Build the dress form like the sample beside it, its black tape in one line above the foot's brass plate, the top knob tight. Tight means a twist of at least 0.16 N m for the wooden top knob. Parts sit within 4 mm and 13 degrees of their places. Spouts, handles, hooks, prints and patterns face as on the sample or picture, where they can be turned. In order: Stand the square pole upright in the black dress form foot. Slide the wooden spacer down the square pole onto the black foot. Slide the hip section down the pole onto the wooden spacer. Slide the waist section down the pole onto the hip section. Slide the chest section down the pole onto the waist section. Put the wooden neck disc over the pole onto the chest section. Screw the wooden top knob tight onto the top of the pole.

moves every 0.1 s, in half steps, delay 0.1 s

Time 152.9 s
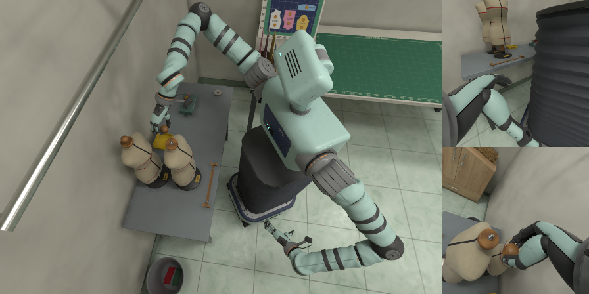C563 R441668356499600500434499425021t514521605i518555606m503555605e478616446 L562764281524574562593500464081t512524595i518398596m503398598e632695259

R510484475498500499500 L500496503
R507492487
R503496495
hold
hold
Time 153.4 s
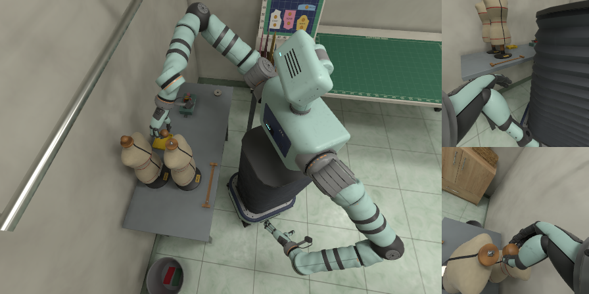C563 R443665350499600499434499425021t514521605i518555606m503555605e476613440 L562764281524574562593500464081t512524595i518398596m503398598e632695259

R503496502
hold
hold
R500498503
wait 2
R502498504
hold
R502498504
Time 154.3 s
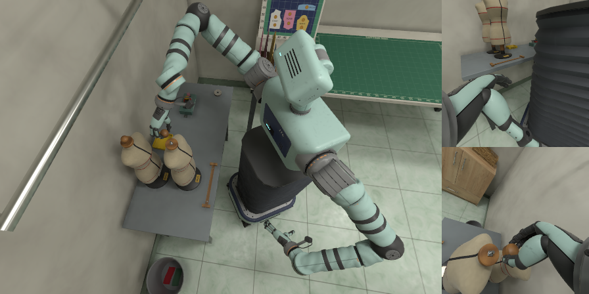C563 R443665350499600499434499425021t514521605i518555606m503555605e476613440 L562764281524574562593500464081t512524595i518398596m503398598e632695259

hold
hold
R508508496
R515518489501500498500
R515520489
R514518490
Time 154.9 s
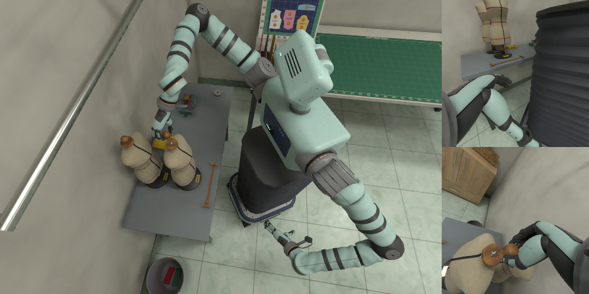C563 R445667349500600500434500425021t514521605i518555606m503555605e476613439 L562764282524574562593500464081t512524595i518398596m503398598e632695259

R511514495
R504508501
R502504504
R502502504
hold
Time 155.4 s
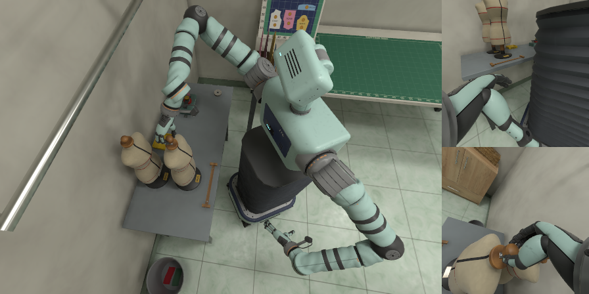C563 R447671347500600500434500425021t514521605i518555606m503555605e475614437 L562764281524574562593500464081t512524595i518398596m503398598e632695259

hold
hold
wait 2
R502500501
R500500500
R500502500
